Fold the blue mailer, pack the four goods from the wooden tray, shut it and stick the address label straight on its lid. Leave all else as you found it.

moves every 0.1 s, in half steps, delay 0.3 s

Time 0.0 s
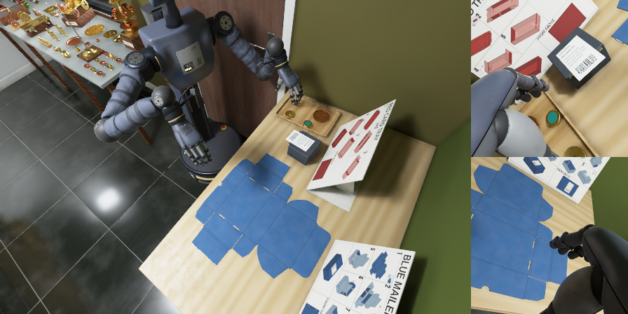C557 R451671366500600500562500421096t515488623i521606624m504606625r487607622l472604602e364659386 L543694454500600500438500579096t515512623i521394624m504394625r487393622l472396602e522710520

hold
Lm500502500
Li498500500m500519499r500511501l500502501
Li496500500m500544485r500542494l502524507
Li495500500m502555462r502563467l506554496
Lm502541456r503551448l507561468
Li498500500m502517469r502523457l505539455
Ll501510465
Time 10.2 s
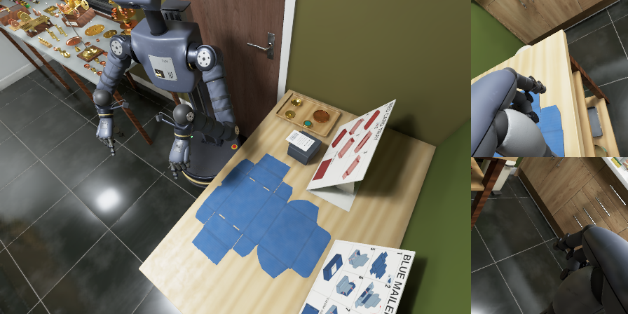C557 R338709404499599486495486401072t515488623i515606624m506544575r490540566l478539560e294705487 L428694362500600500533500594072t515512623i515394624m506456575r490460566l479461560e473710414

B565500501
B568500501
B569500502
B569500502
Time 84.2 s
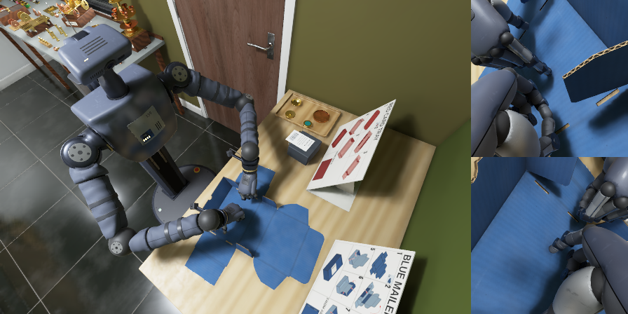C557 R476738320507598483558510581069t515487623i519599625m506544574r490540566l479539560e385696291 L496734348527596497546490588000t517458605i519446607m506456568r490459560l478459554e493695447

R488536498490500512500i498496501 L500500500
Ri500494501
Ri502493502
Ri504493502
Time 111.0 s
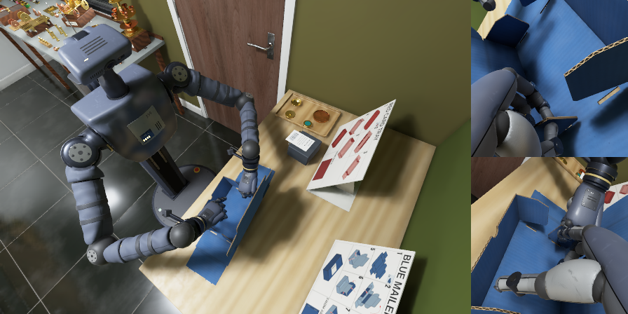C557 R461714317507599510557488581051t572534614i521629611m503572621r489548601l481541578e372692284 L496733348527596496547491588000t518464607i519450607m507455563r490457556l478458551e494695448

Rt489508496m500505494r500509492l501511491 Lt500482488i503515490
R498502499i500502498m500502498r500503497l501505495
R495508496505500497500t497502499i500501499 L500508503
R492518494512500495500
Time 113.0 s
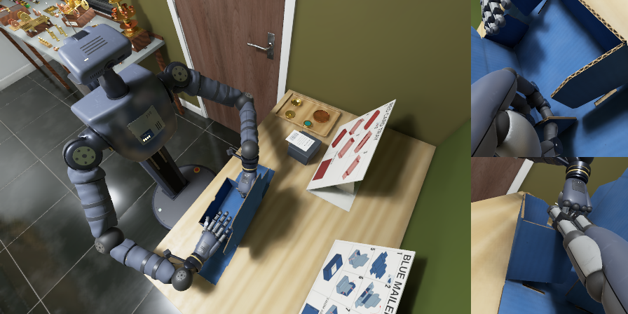C557 R457739308525581553550442565030t557604574i527643597m504654602r483645597l460623585e365707295 L496734349527596496547491588000t518463607i520450607m507455563r490457556l478458551e493695449

R507516498503494505500
R500516503505494507500t500499501
R497516503
hold
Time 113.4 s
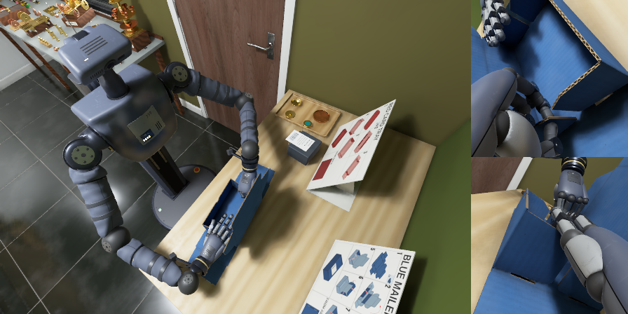C557 R462741306523581554550443565029t554605574i527643597m504654602r483645597l461623585e372706295 L496734349527596496547491588000t518463607i520450607m507455563r490457556l478458551e493695449

Rt500499501l498498502
Rt501499501l498497503
Lt500486491i502512492
Rt503499501 L496504492t500495498i501504498
Rl498498502 L494502482t500501500i500499500
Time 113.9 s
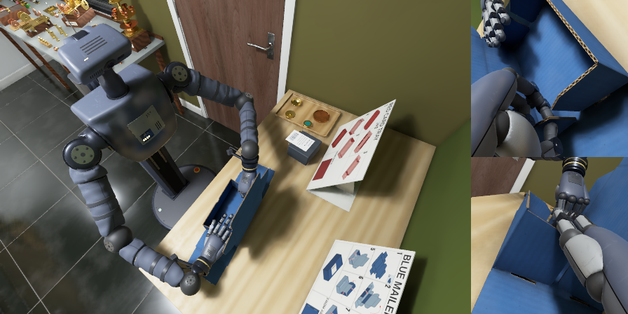C557 R462742306521581555549442565028t551605574i527643597m504654602r483645597l461624584e374706295 L496735349527596496547491588000t518463607i520450607m507455562r490457556l478458551e493695449

Rt503498502l498498503 L492500478t500502500i499498500
R497514500t504498502 L492500478t500503500i499497500
Rt504498502 L494500485t500505501i499496500
Rt505498501l498498502 Lt500510500i499487500m500501505r500502504l501502502
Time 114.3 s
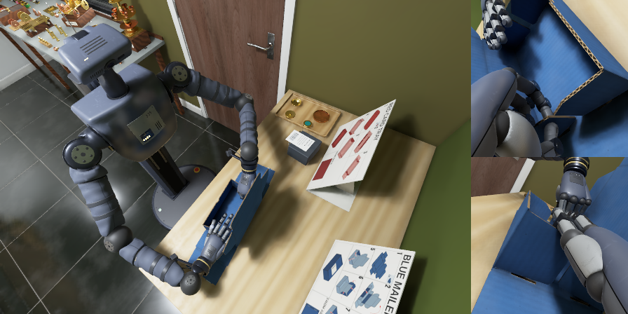C557 R462742306521581555549442565028t552605574i527643597m504654602r483645597l460623584e374706295 L495735347527596496547490588000t518465607i520449608m507455563r490457556l478458551e493696447

Rt504498501l498497503 Lt499508500i499489500m500501506r500501503l500501502
Lt499504499i499492500m500500506r500502507l501502505
Lt499497499m500500506r500500504l500501504
Rl499497503 Lm499500505r500500504
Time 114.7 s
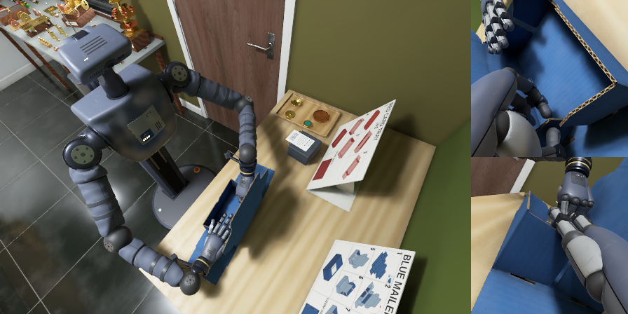C557 R462741306522581555548442566030t556604575i527643597m504654602r483645597l460624584e374706295 L493734345527596496547490588010t518473607i518440608m507456565r490458558l479459552e493696444

Rt503499500l498498501 Lm499501504r500500502l500500502
Rl498498501 L501502498r500500502
Rl498499500 Lm500500501r500500502l500500502
R497520500504500508500t503499500l498499500
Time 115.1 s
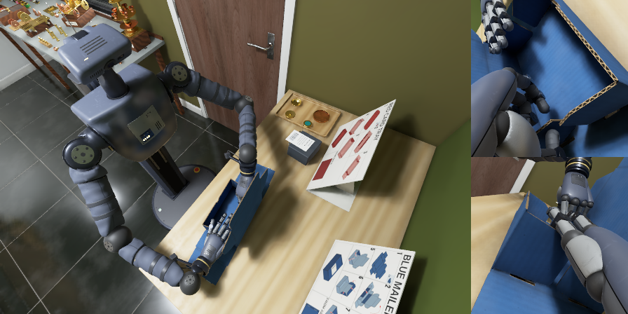C557 R462741306522581555548442566031t557603575i527643597m504654602r483645597l460622587e374706295 L493734345527596496547490588012t517472606i518435608m506456572r490459563l478460557e493696444

Rt501500500l498499499 Lr500501501
Rl498500498 Lr500501501l501500501
Rt498500501l498501497 L500494497
Rl498501496 L500480497
Rl498501496 L503462497
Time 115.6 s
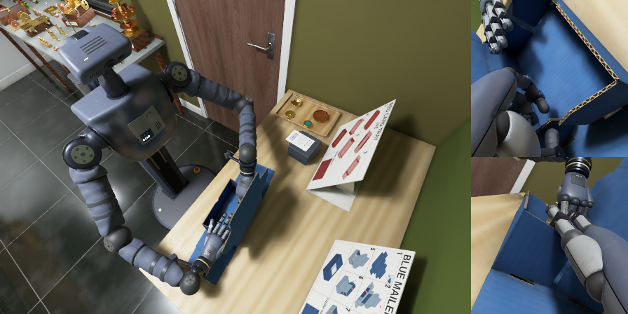C557 R462741306522581555548442566031t559603574i527643597m504654602r483645597l460622587e374706295 L493734345527596496547490588011t517471606i518435608m506457574r490459565l478460559e493696444

Rt500499501l498501496 L503444497
Rl499500497 L508440512500496503500t500508500i499492500
Rt500499502l500499500 L519450539498488512500t498512501i498488500
L530466561495480519500t499511501
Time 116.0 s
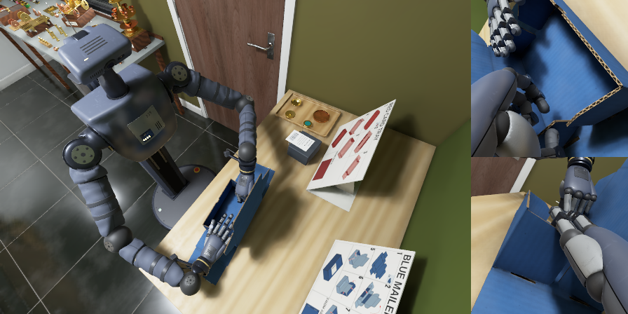C557 R462742306521581555549442565029t555604574i527643597m504654602r483645597l459624582e374706295 L493730345527596496547490588011t517471606i518435608m506457574r490460566l479461559e494695443

Rl501499503 L537480575494476523500
Rt502498502 L540488580494474523500t500502500
Rt503498502r500500501l502499504 L539494582494472523500
Rl501498504 L534506581495470522500
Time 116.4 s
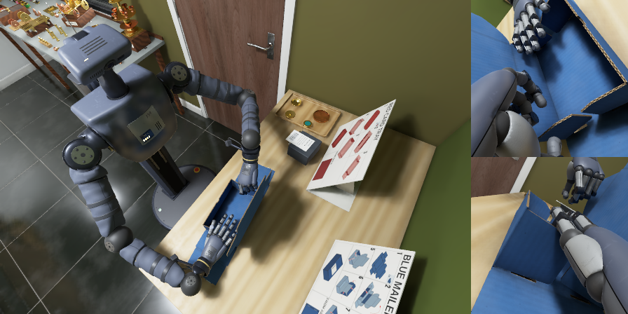C557 R462742306520580556550442565029t554605573i527643597m504654602r483645597l458625579e375705295 L496720350522598497542494590024t516480607i516426608m506456574r490460566l479461559e496690451

Rl501498504 L531524578496468517500
Rr500501499 L524544572494468511500
Rt502498502r500501498l500498503 L516562562495470506500
L509562549496474502500
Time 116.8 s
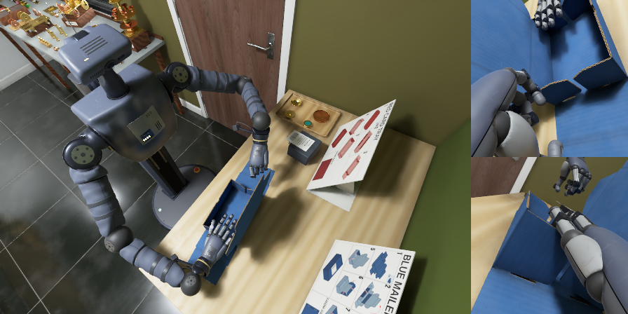C557 R462742306520580556549442565030t556604574i527643597m504654602r483646597l460625581e375705295 L504718370504600494520505598029t516484607i516423608m506456574r490460566l479461559e493687471

Rt502498501l499497504 L506548534497480500500
Rr500501499 L503528518500488500500
Rt501499501l499497504 L502512504500496500500
Rt501499501r499503497l500496505 L501504498
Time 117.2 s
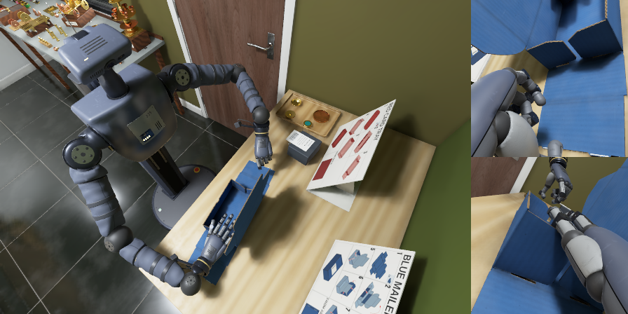C557 R462742306521580556549442565030t556603575i527643597m504654602r483644598l460625582e374706295 L508729384500599490497510599029t516484607i516423608m506456574r490460566l479461559e485683488

Rr499503496l500496505
Rt501499501l499496505
hold
Rl499496504
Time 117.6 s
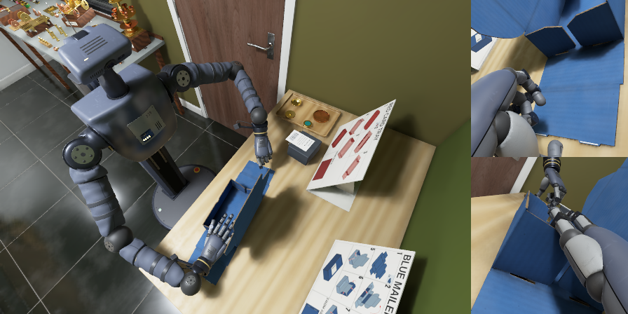C557 R462741306521581555549442565030t556604575i527643597m504654602r483645598l460624584e374705295 L508733386501599489492511599029t516484607i516423608m506456574r490460566l479461559e483682491

Rl499496504
L503508497501500498500
L501520496503500500500
Rt502499500l498498502 L498534496504500498500
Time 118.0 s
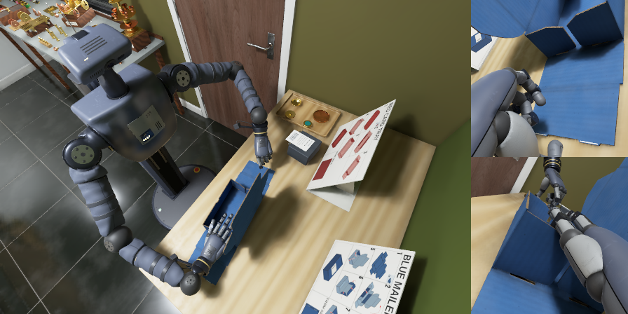C557 R462741306522581555548442566030t555604575i527643597m504654602r482646596l461623585e374706295 L508732387501599489492511599029t516484607i516423608m506456574r490460566l479461559e483682491

Rl498499501 L498546496504500498500
L499548494504500498500
Rt501499501 L499536494
Rt502499501 L496522492
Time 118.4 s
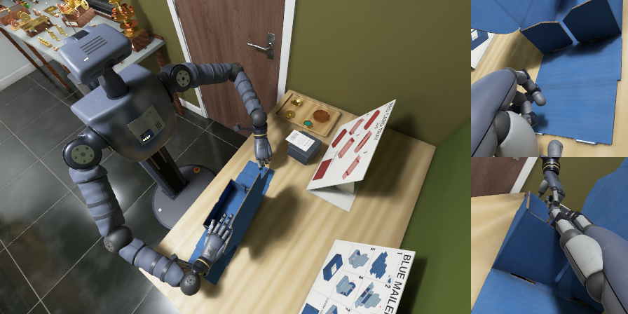C557 R462741306521581555549442566030t555604575i527643597m504654602r482646596l461621587e374706295 L508736386502600491492509599029t516484607i516423608m506456574r490460566l479461559e483684489

Rl499498502 L493510486
Rt501499501 L491504482
Rt501499501 L493504481
L491500482497500503500
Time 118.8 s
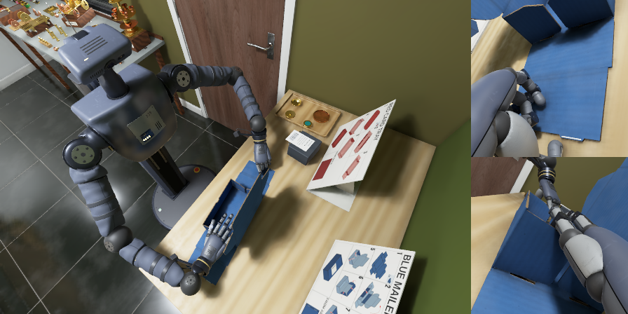C557 R462741306521581555549442566029t555604574i527643597m504654602r482646596l460623585e374706295 L507744385503600492492508599029t515484607i516423608m506456574r490460566l479461559e482688487

Rl499499502 L496492489495500503500
L498486493486500507500t503499500
L498480496476500514500t503498499
L498482499469500518500
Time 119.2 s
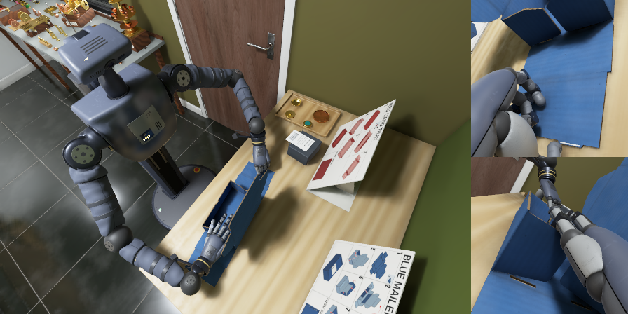C557 R462742306521581555549442565030t556604574i527643597m504654602r482646596l460622585e374706295 L506744383502600493492508599030t514485607i516423608m506456574r490460566l479461559e482690486

Rl500496505 L501484498466500519500t503498498
Rl500495505 L503488497466498519500t503497498
L503490497468498520500
Rt500500501 L503492497468500520500
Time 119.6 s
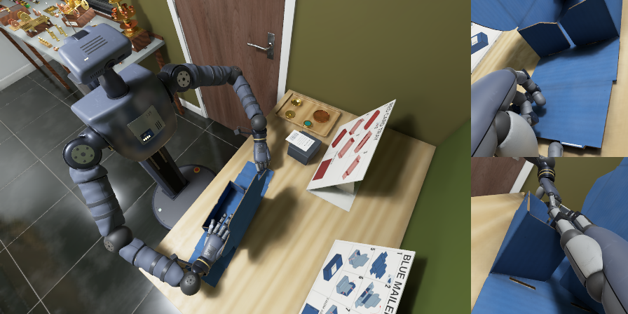C557 R462741306522581555548442566030t556604575i527643597m504654602r482646596l459624584e374706295 L505740383494597477492522597031t515485608i516423608m506456574r490460566l479461559e481687490

Rl500499500 L503492497466500519500
Rt499500501 L499484494467498517500t501499499
Rl500501500 L495468488472498515500e477528494
Rt500499501l500501500 L491458480476500514500
